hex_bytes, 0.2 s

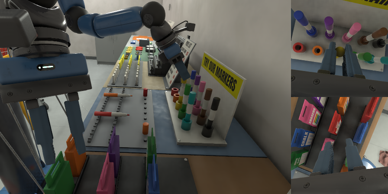R -102 172 166, 22 90 -38, -86 0 -51, 27. L 151 194 554, 57 82 1, 0 0 -100, 18. Base. Camera 346, 2 47 88, 100 -5 0

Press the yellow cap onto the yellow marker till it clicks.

800800800800800800B6C7787FD8C57EE7DA7F2FFF800800800
